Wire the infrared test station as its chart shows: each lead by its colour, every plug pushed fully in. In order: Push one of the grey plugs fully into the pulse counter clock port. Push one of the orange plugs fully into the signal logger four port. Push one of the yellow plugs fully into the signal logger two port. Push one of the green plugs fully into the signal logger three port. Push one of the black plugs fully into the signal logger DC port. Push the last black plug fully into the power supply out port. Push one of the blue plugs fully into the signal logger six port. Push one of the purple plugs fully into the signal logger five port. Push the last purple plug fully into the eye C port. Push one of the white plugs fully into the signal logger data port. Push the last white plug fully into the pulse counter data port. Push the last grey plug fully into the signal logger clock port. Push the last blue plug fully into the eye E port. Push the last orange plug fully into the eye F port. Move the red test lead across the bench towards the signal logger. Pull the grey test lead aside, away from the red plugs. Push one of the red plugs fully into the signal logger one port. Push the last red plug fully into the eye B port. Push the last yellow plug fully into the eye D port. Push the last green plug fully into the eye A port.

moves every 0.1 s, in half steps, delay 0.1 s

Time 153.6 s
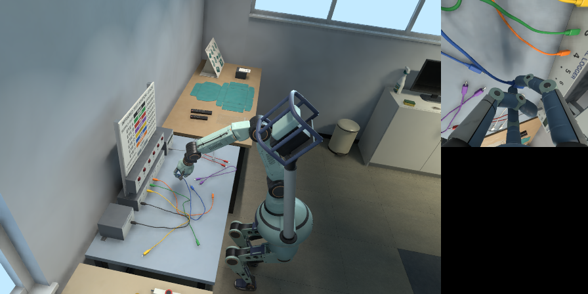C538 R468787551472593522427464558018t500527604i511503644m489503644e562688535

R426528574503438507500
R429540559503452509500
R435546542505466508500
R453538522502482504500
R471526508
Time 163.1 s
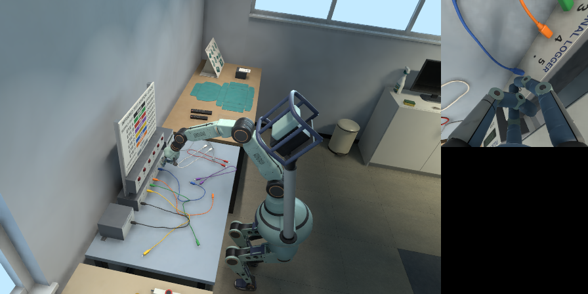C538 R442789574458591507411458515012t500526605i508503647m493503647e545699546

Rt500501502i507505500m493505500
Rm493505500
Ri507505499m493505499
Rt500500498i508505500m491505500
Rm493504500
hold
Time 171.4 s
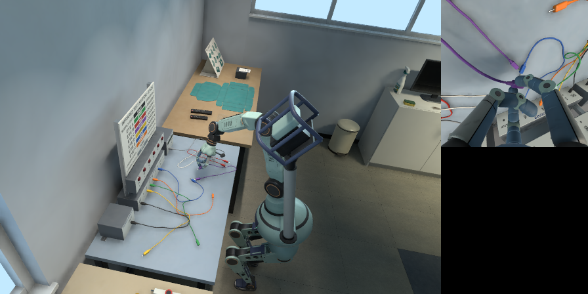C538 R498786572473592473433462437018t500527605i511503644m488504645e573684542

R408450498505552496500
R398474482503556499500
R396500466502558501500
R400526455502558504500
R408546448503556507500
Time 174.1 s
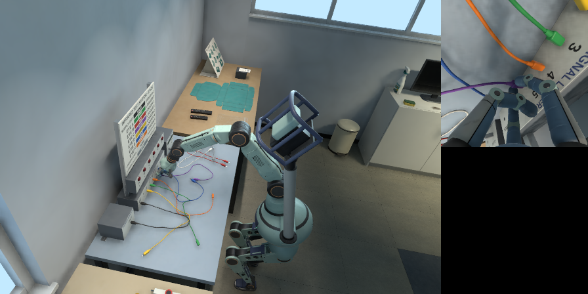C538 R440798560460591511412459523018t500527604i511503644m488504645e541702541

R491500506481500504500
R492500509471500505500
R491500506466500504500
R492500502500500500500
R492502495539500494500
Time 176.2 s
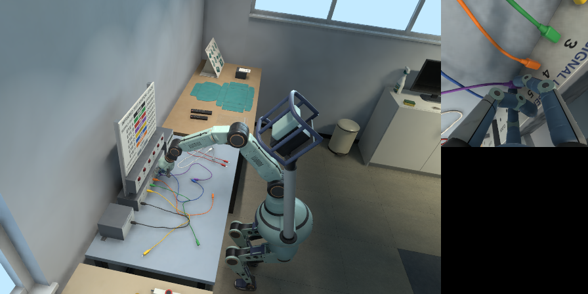C538 R437798561460591511412458523018t500527604i510500643m487504645e539704541

Ri507504499m493504499
Rt500500499i509506501m496503501
Rt500500497i504505503m501502501
Rt500500498i500504504m503501502
Ri497502503
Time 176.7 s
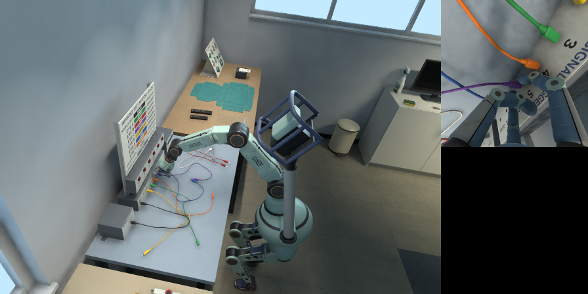C538 R437798561460591511412458523030t500527606i518506642m479508645e539704541

Ri497501502m503500501
Rt500500501
hold
Rt500500502
Rt500500502
R504498500
R525490497500492500500
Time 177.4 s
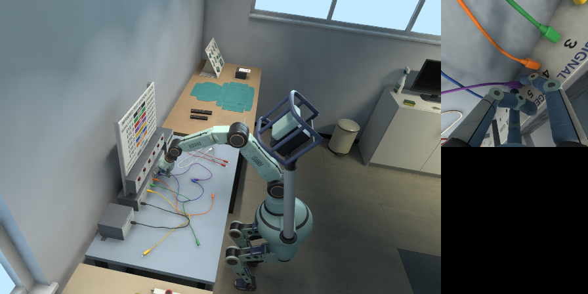C538 R437798561460591511412458523028t500527607i517509646m483509646e539704541

R543484496500484500500
R533488497500486500500
hold
R500502500
hold
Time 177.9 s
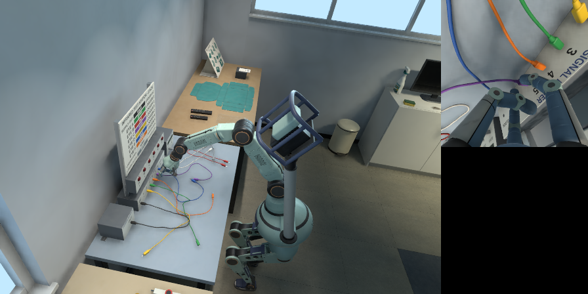C538 R443795560459591507410458515027t500527608i517509646m484509646e545699541

Ri492496501m508496501
hold
Ri492496500m508496500
Ri494497499m505497499
Ri497498499m503498499
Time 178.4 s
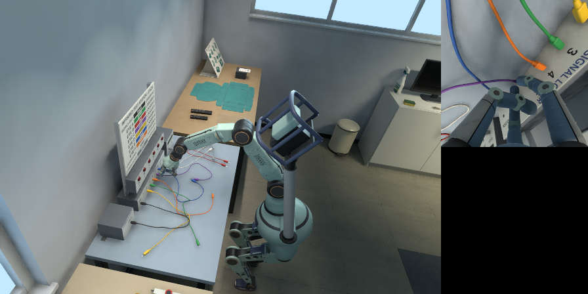C538 R443795560459591507410458515018t500527607i510506647m490506647e545699541

hold
hold
hold
hold
Rt500500498
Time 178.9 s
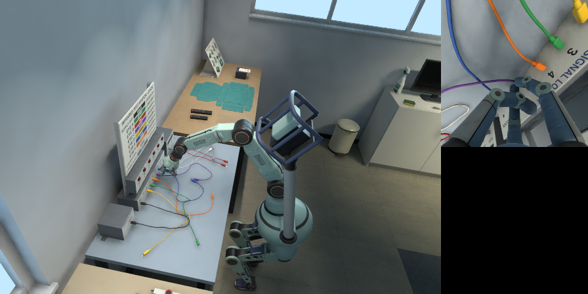C538 R443795560459591507410458515014t500527606i508504647m493504647e545699541

Rt500500497
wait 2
R497506501
R494512501t500500501
R493508500t500500502
R490500501
R487498501t500500502
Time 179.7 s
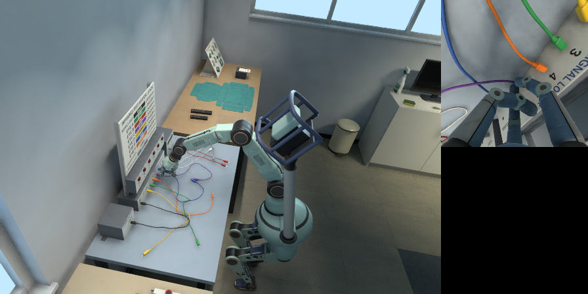C538 R442797560459591507410459515014t500527606i508504647m492504647e543700541

R483496501i499501500m501501500
R482498503t500500498i498505501m502505501
R482498503i497510502m503509502
R483500504i497515503m503515503
R484502502i500516504m501516503
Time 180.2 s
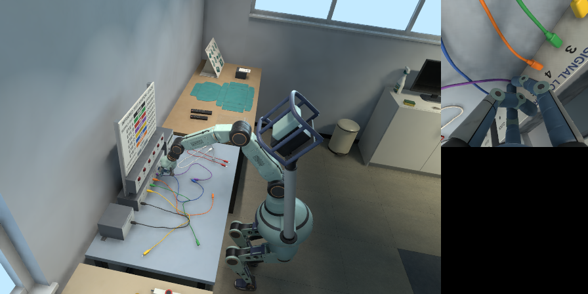C538 R440796560460591507410459515012t500527605i507498645m492498646e542702542

Ri501517504m500516503
hold
hold
hold
R503502499
R517496499
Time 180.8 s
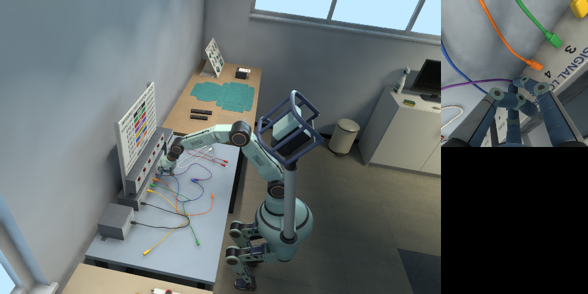C538 R440796560460591507410459515012t500527605i507502647m492502647e541702542

R506472509
R491450518i500493496m501493497
R491462513i500488496
R497486505i499490497m501490497
Rm501498500
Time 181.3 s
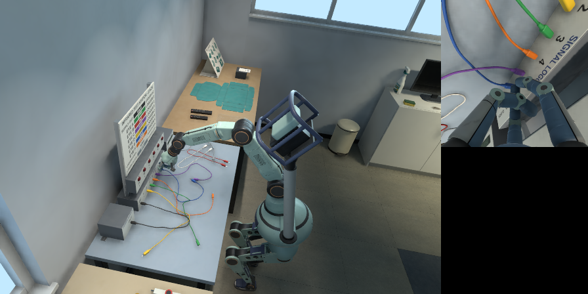C538 R441789562459591507410459515014t500527605i508504646m493504646e545699542

Rt500500501i499501500
R500500500i507506500m493505500
Rt500500502i507505500
Rt500500502i507505499m493505499
Ri508505501m491505501
Rt500500499m493504501
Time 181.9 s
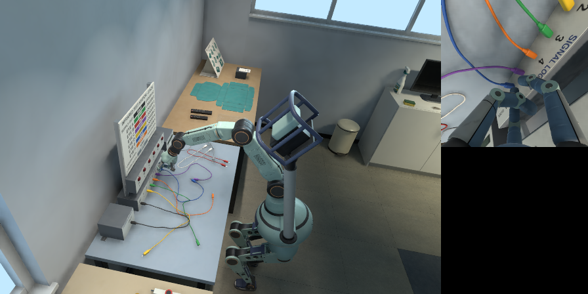C538 R441789562459591507410458515023t500527607i514508646m486508646e545699542

Rt500499498
Rm498501500
hold
Ri501500500
hold
Rt500501501
hold
Rt500501502
R503498499
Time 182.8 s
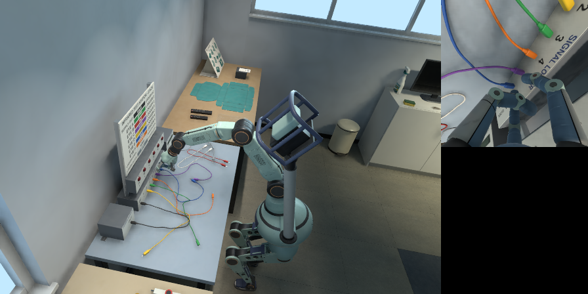C538 R441789562459591507410458515032t500527606i520511647m481511647e545699542

R525492497
R553484496500498500500
R582480498499494502500
R603482502499492502500
R612488503500490500500
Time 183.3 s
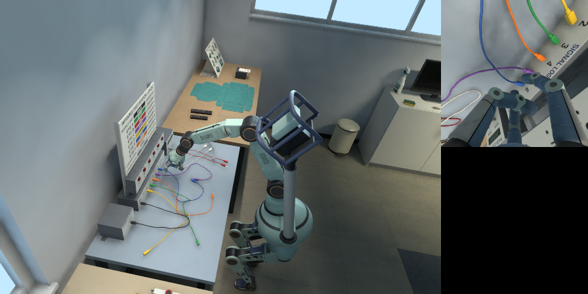C538 R454786562458590506410457512032t500527607i520511647m481511647e554692541

R613494506498488499500
R613504509498486499500
R612512510500486500500
R594526508500488500500
R576538508500490500500
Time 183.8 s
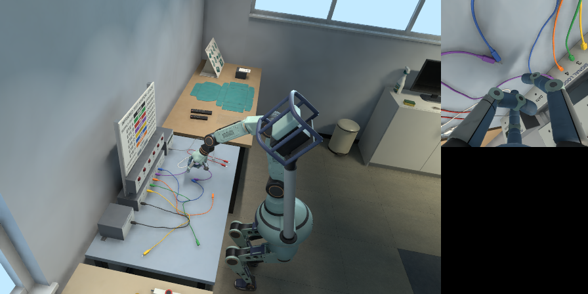C538 R482786563456590501410456503032t500527607i520511647m481511647e577682536

R546540506
R519530503499498497500
R506520502
hold
hold
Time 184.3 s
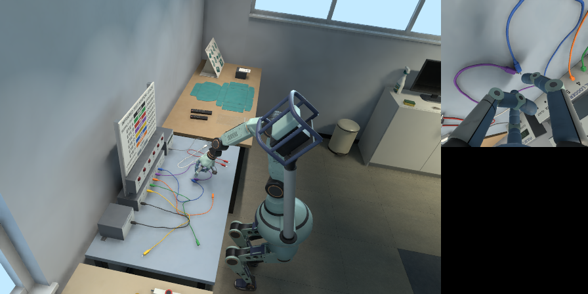C538 R493794564456590499410456499032t500527607i520511647m481511647e579681536

hold
hold
R518504497500506500500
R535510494500510500500
R534526496500510500500
R521544497500508500500
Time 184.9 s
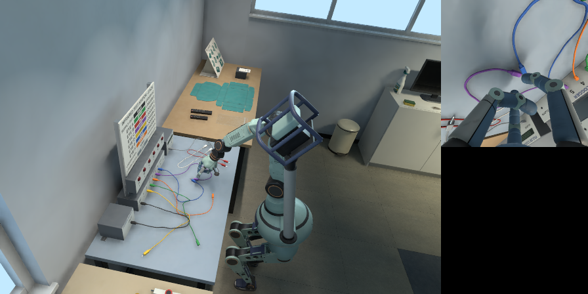C538 R498796564456590501410456503032t500527607i520511647m481511647e582680535

R510544499
R503530499
R500520500
R497514501
R493506500
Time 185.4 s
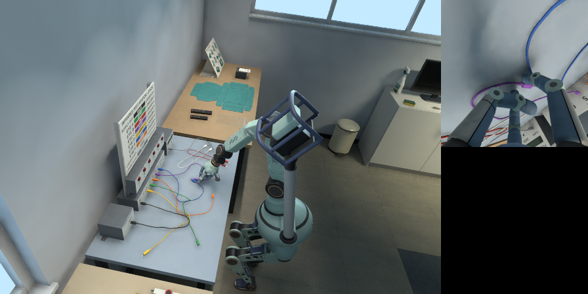C538 R500805564456590502410456505032t500527607i520511647m481511647e577682537

R488502500
R484500499
R483500501
R483500501
R486500500
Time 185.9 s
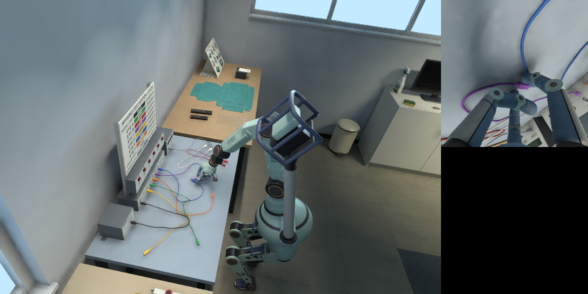C538 R496805564456590502410456505032t500527607i520511647m481511647e574683538

R492502502
R497502501
R500504500
Rm499501500
R500504500
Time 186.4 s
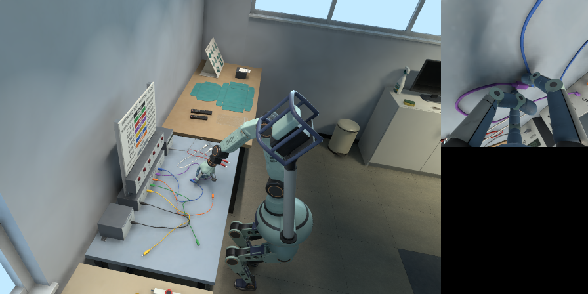C538 R494806564456590502410456505032t500527607i520512647m481511647e572683538

Rm498500500
Ri501500499
Rm498500500
Ri501499500
R497498501500496500500m497499501
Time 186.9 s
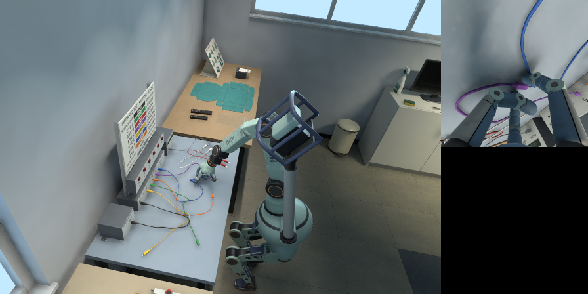C538 R494806564456590502410456505033t500527607i520512646m480512646e572683538

R494496501500492500500m497499502
R494496501i500500501m499499501
Rm502500500
hold
hold
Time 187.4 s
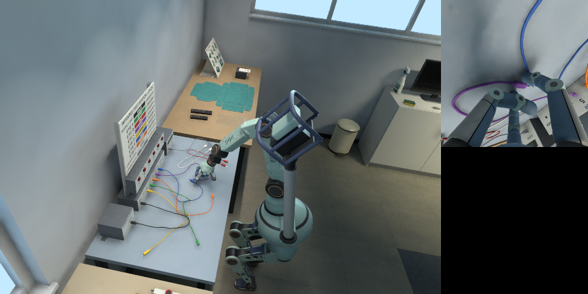C538 R493805564456590501410456502034t500527607i520511647m479511647e572684539

Ri492496499m507497500
Ri489494496m511494496
Ri488494496m512494496
Ri489494495m512493495
Ri489495495m511494495
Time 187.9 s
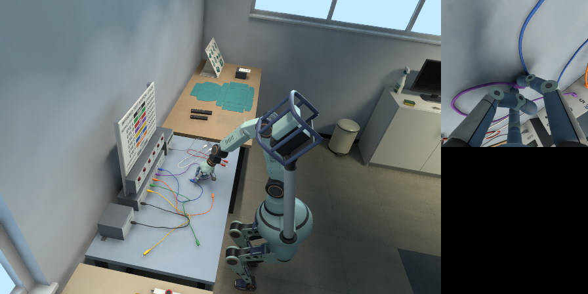C538 R494805564456590501410456502021t500527607i512506645m487506645e572683539

Ri488496494m512495494
Ri488497495m512497494
Ri489498495
Rt500500499
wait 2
R504474493
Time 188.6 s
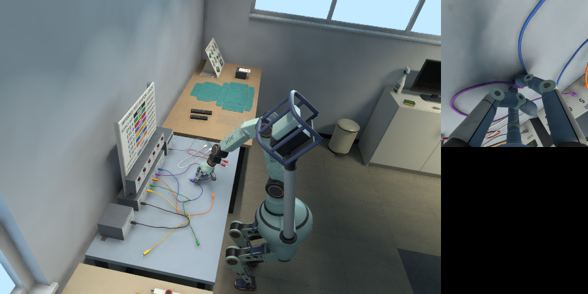C538 R494805564456590501410456502018t500527607i511503644m488504645e572683539

R507446485
R510428480497500501500
R510426480496502500500
R506452487
R500484496
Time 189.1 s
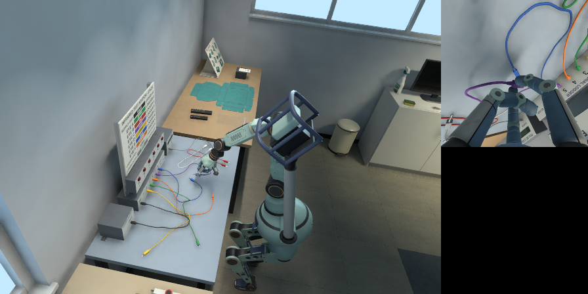C538 R496790560456590500410456504018t500527606i511503644m488504645e584680533

hold
hold
hold
hold
hold
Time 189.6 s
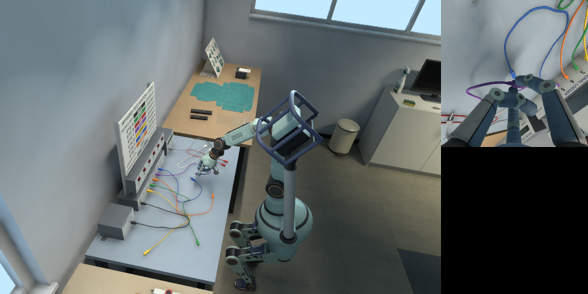C538 R496789559456590499410456504018t500527607i511503644m488504645e586680533

hold
hold
hold
hold
hold
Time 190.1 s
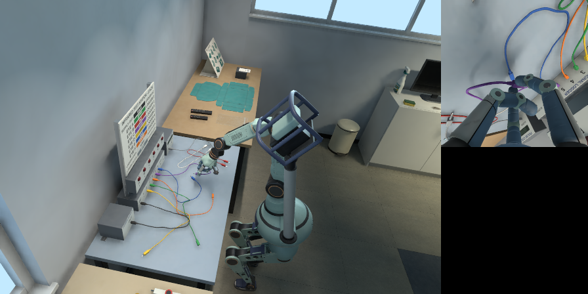C538 R496789559456590499410456504018t500527606i511503644m488504645e586680533

R501468484494502501500
R500436467492504502500
R499418450490504501500
R493414441488506500500
R488416433487506501500
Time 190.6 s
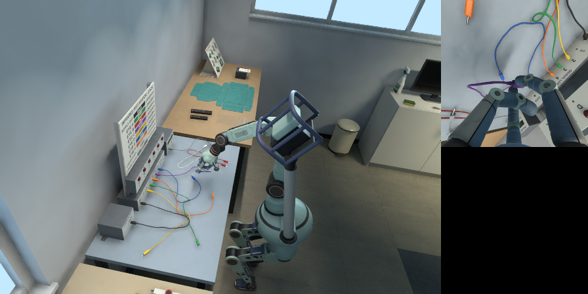C538 R495775551455589495411456509018t500527607i511503644m488504645e594678530

R480420428484506502500
R460432429484508502500
R436446440484508502500
R413472461483506501500
R398494482483506501500
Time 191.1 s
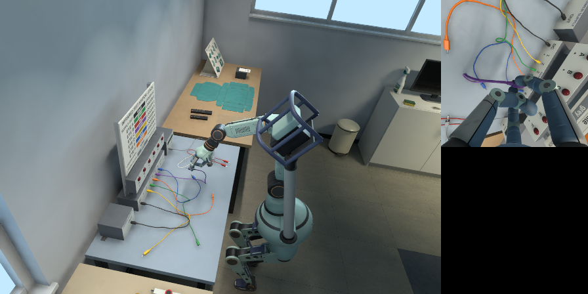C538 R484757533453587487413456521018t500527606i511503644m488504645e598678532

R390514501486506500500
R391526514487506501500
R393532519489506502500
R395534518489504502500
R405532518491504503500
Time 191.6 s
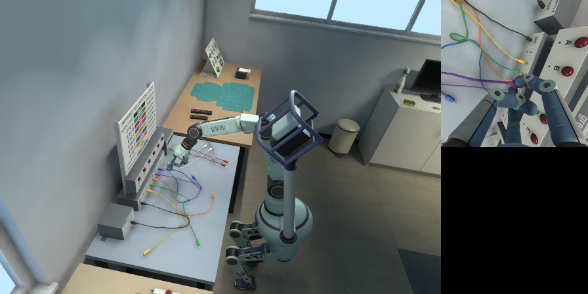C538 R455761535453586479414460531018t500527607i511503644m488504645e570684536

R418530516
R445524512
R467516507
R483508504
R492504502
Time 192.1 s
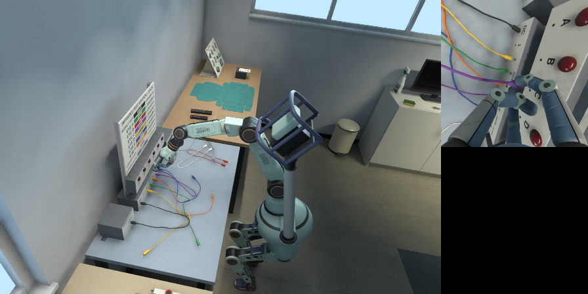C538 R439767537452585477414461534018t500527606i511503644m488504645e553693539

hold
R499502502
hold
hold
hold
hold
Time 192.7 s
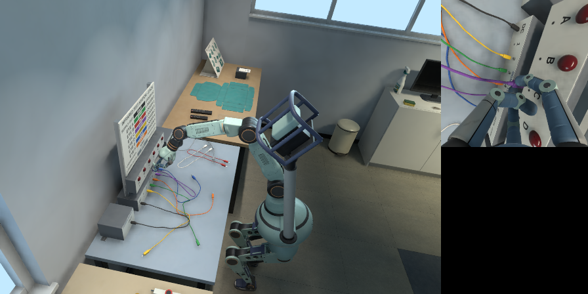C538 R438768538451584477415460534018t500527607i511503644m488504645e552694539

hold
R500498504t500499498
R501498510
R500500512t500500499
R500500512
R496500509t500500501
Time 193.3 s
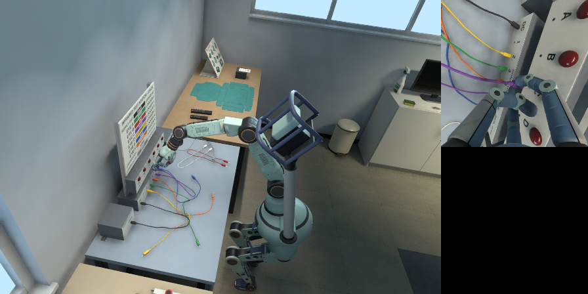C538 R438768540451584477415460534018t500526605i511503644m488504645e552694539

R494500506t500500502
R492500502
R490498501496500500500
R491500503482500503500
R491504506468500506500
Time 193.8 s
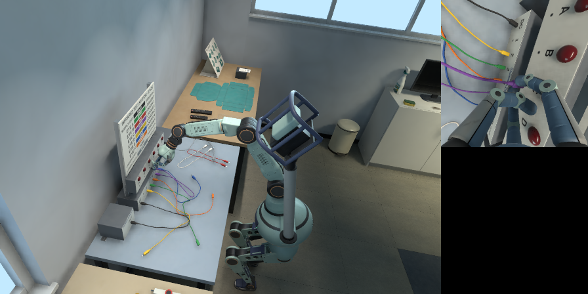C538 R437768541452584474415461535018t500527607i511503644m488503644e550695540

R492504509462500507500
R491502506468500506500
R493500500500500500500
R492498495535500494500
R492496490553500491500
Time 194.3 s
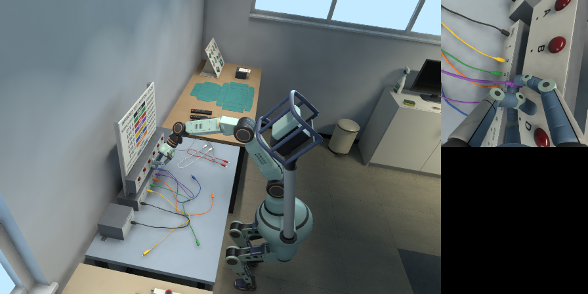C538 R435768542450578462415465540017t500527607i511500643m488501644e547697544

R491498492549500494500
R491498499510500499500
R496502507469502504500
R495504511452502507500
R495504508457500508500
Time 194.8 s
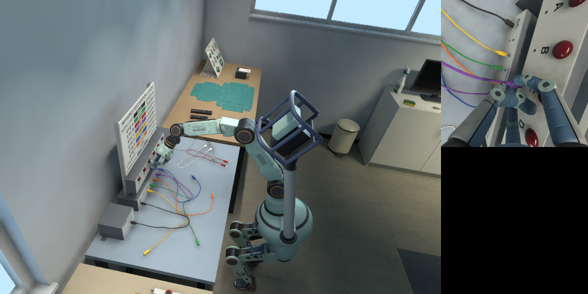C538 R434768541451582469415463538017t500527607i511500643m488500643e547697541

R494500501491500503500
R493498496525500497500
R498496492534500496500
R502498494528500497500
R502500497516500498500
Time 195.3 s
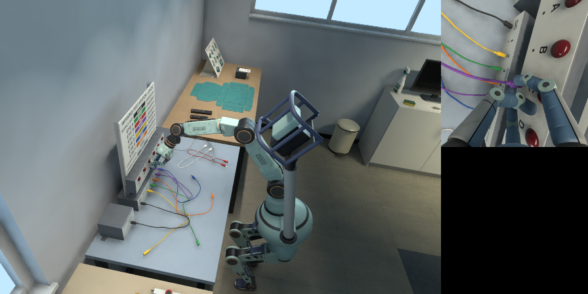C538 R434767541451583473415461536017t500527607i511500643m488500643e547697542

R501500498506500499500
hold
hold
hold
hold
Rt500500498i507504499m493504499
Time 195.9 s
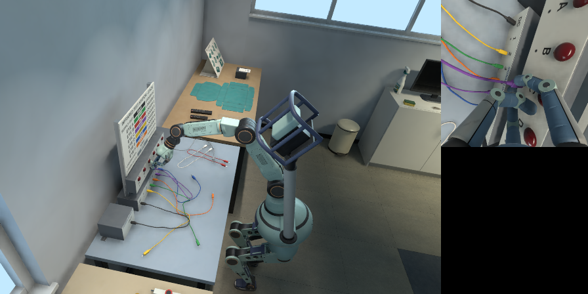C538 R435768541452584477415461534017t500527607i511501644m488501644e548696540

hold
Ri507504499m493504499
Ri508506500m492506500
Rt500500501i503505502m498504502
Rt500500502i500504503m501503503
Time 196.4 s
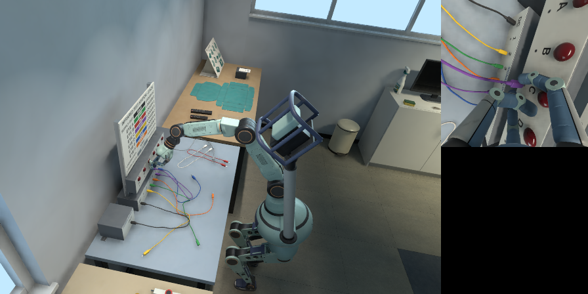C538 R434767541452584477415461534030t500527605i519506642m480507643e548696540

Ri496501503m504501503
Rt500500502i497500502m503501502
Rt500500501
Ri499500501
hold
Rm501500500
R504498500
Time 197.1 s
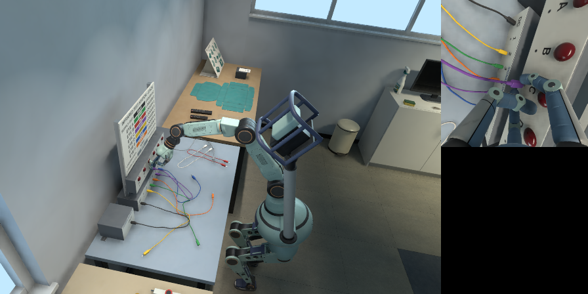C538 R434768541452584477415461534028t500527608i517509647m483510646e548696540

R522492500502496501500
R538488500501492503500
R529492500
hold
R500502500
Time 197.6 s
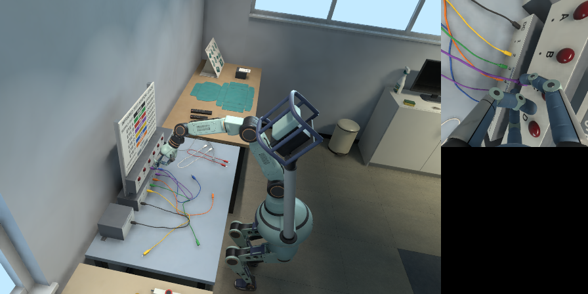C538 R440766541451584475414459531028t500527608i517509647m484510646e553693540

hold
Ri492496500m508496501
hold
Ri492496500m508495500
Ri494497499m505496499
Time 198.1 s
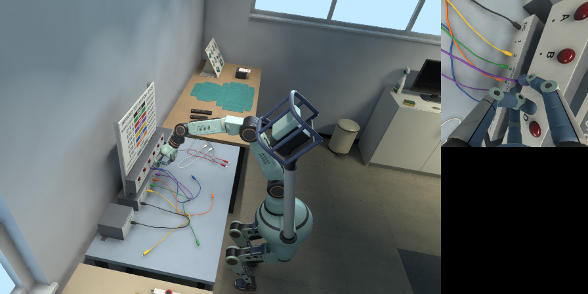C538 R440766541452584475414459531021t500527608i513507647m488508648e553693540

Rm503498499
hold
hold
Rt500500499
Rt500500497
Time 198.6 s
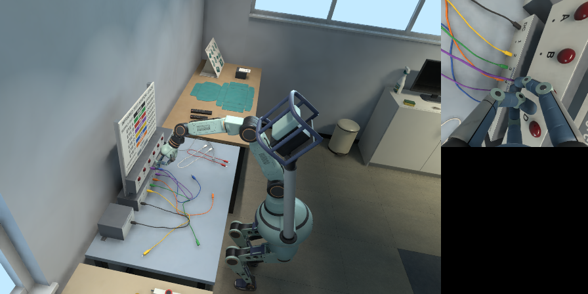C538 R440766541452584475414460531014t500527607i507504646m492504647e553693540

hold
Rt500500499
hold
Rt500500501
Rt500500501
R497504498t500500502
R495510497
R492508497
R490502501t500500498
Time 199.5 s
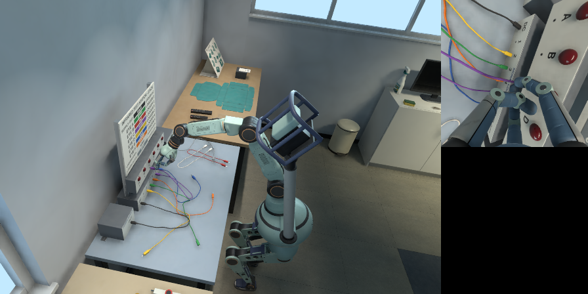C538 R439767541452584475414460531014t500527608i507504646m492504647e552693540

R488498504
R485498505i499502501m502502501
R483498504i499505502m502505501
R482498503i499510503m503510502
R483500504i498515503m503515502
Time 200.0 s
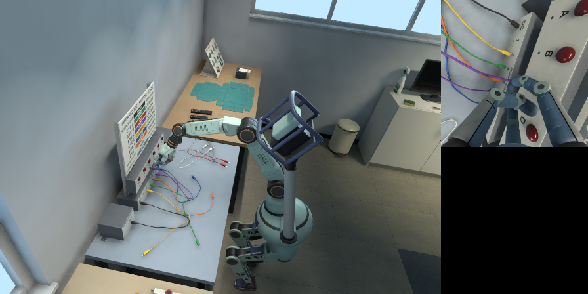C538 R437766541452584475414460531012t500527605i507498646m493498646e550695540

R484504502t500500501i501517504m500516503
Rt500500502i502518503m499517503
hold
hold
hold
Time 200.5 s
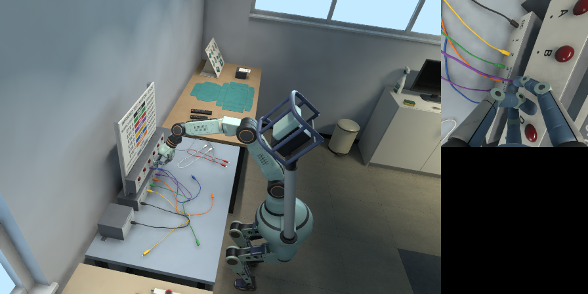C538 R437766541452584475414460531012t500527607i507501646m493501646e549696541

R503502499
R517498499
R508476517
R493456536t500499499i498492498m500491498
R492470528t500500499m500487497
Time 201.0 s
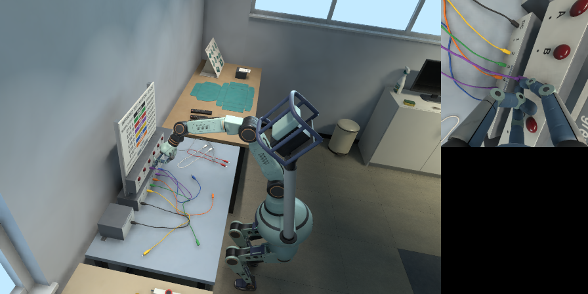C538 R439763544452584475414459531026t500527607i509516649m493515649e552694541

Ri498489498m501489498
Rt500500501i499497499m501498499
R502500501
Ri507505500m493506500
R500500500t500500498
